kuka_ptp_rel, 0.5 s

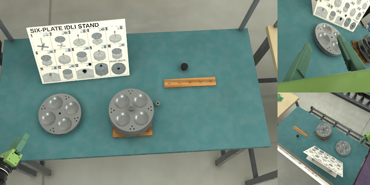R joints 0 63 124 146 74 -53, 871 129 130, 76 53 -36, 60 -38 71, 60. Torso joints 873. Base. Camera 1049 -410 1497, 22 28 -93, 79 -61 1

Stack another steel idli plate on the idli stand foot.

PTP_REL {A1 3.53, A2 7.27, A3 -7.51, A4 -3.30, A5 13.50, A6 -31.84}
